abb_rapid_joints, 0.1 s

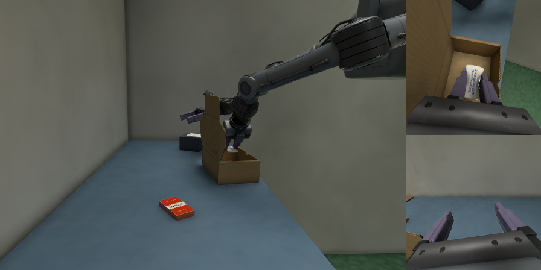R joints 61 48 -98 78 20 -11 -100, 724 -261 182, 92 31 -25, 32 -95 0, 94. L joints 72 22 -97 76 -39 7 -120, 555 -30 106, 9 -61 -79, -99 -15 0, 30. Torso joints 487. Base. Camera 723 914 325, -6 -98 -18, -100 6 3
T_ROB_R: MoveAbsJ [61.2,48.1,-97.6,78.1,20.4,-11.5,-100.5], vmax, fine, tool0;
T_ROB_R: g_MoveTo 94.0;
T_ROB_L: MoveAbsJ [72.0,22.4,-97.2,75.7,-39.1,7.0,-120.3], vmax, fine, tool0;
T_ROB_L: g_MoveTo 30.1;
Set_torso [487.0];
Set_base [0.0,0.0,0.0];

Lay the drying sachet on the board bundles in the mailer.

T_ROB_L: MoveAbsJ [69.7,21.1,-98.2,72.9,-36.9,6.9,-121.8], vmax, fine, tool0;
T_ROB_L: g_MoveTo 29.9;
Set_base [-0.1,0.2,0.0];
